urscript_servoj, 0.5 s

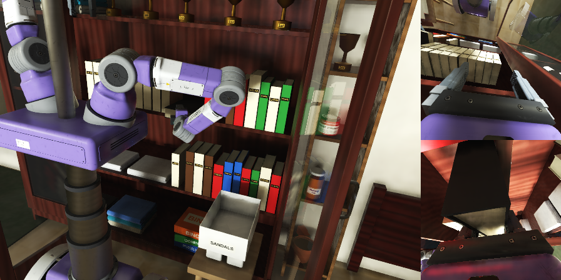R joints 74 71 28 128 -82 -55 -126, 422 -183 973, 86 50 0, 0 0 -100, 50. L joints -14 6 -9 81 -19 95 4, 390 265 1355, 0 0 -100, 0 100 0, 94. Torso joints 340. Camera -719 -700 1387, 88 28 -40, 33 -94 6
servoj([1.2899, 1.2325, 0.4845, 2.2270, -1.4269, -0.9576, -2.1962]) # right
rq_move(118) # right
servoj([-0.2473, 0.0992, -0.1612, 1.4153, -0.3340, 1.6549, 0.0626]) # left
rq_move(0) # left
set_torso([0.340])

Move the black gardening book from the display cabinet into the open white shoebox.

servoj([1.2864, 1.1849, 0.4886, 2.2403, -1.4603, -0.9424, -2.1366]) # right
rq_move(146) # right
servoj([-0.2473, 0.0984, -0.1613, 1.4164, -0.3341, 1.6545, 0.0627]) # left
